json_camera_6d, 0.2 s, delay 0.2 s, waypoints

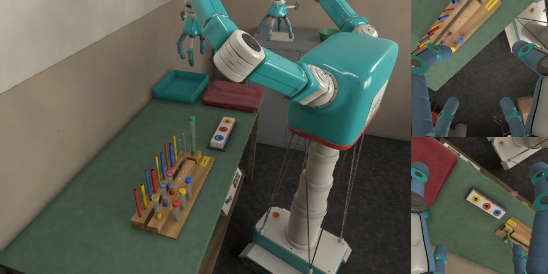R 302 -454 1344, 1 81 59, -47 53 -71, 126, tips 0 -73 123, 72 0 123, 0 72 123, -72 0 123. L -27 -257 983, 2 81 59, 31 -57 77, 86, tips 0 53 124, 47 0 123, 0 -47 124, -47 0 124. Base. Camera 903, -1 -81 -59
{"right": {"position": [0.302, -0.454, 1.344], "rotation": [0.882, 0.273, -0.385, -0.471, 0.525, -0.708], "gripper": 0.126, "thumb": [0.000, -0.073, 0.123], "index": [0.072, 0.000, 0.123], "middle": [0.000, 0.072, 0.123], "ring": [-0.072, 0.000, 0.123]}, "left": {"position": [-0.027, -0.257, 0.983], "rotation": [-0.952, -0.168, 0.255, 0.305, -0.567, 0.765], "gripper": 0.086, "thumb": [0.000, 0.053, 0.124], "index": [0.047, 0.000, 0.123], "middle": [0.000, -0.047, 0.124], "ring": [-0.047, 0.000, 0.124]}, "base": [0.000, 0.000, 0.000]}

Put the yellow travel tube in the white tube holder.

{"right": {"position": [0.304, -0.454, 1.343], "rotation": [0.882, 0.273, -0.384, -0.472, 0.526, -0.708], "gripper": 0.126, "thumb": [0.000, -0.073, 0.123], "index": [0.072, 0.000, 0.123], "middle": [0.000, 0.072, 0.123], "ring": [-0.072, 0.000, 0.123]}, "left": {"position": [-0.059, -0.163, 0.985], "rotation": [-0.992, -0.065, 0.107, 0.124, -0.587, 0.800], "gripper": 0.056, "thumb": [0.000, 0.039, 0.124], "index": [0.028, 0.000, 0.124], "middle": [0.000, -0.028, 0.124], "ring": [-0.028, 0.000, 0.124]}, "base": [0.000, 0.000, 0.000]}
